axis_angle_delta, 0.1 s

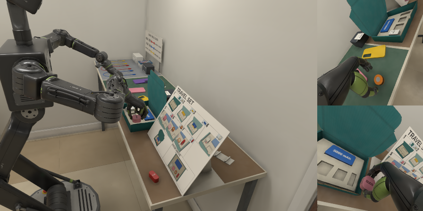R 473 -137 93, 0 0 -100, 98 -20 0, 39, tips 15 19 124, 23 73 125, 6 73 125, -10 42 56, -22 42 51. L 471 316 71, 0 0 -100, -83 56 0, 56, tips 15 -11 124, 24 -82 126, 6 -82 125, -10 -40 66, -21 -39 59. Base. Camera 181 -1074 680, 36 81 -47, 93 -37 6

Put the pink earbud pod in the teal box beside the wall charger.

right position: 0.8 6.2 0.0; rotation: 0.03 -0.02 1.00 4.2; gripper: 2.4; thumb: 0.0 1.7 -0.3; index: -0.1 -0.9 -0.2; middle: 0.0 -0.8 -0.2; ring: 0.0 0.1 0.0; little: 0.0 0.0 0.0
left position: 0.0 0.0 0.0; rotation: -0.68 -0.71 -0.17 0.1; gripper: 5.6; thumb: 0.0 0.0 0.0; index: 0.0 0.0 0.0; middle: 0.0 0.0 0.0; ring: 0.0 0.0 0.0; little: 0.0 0.0 0.0
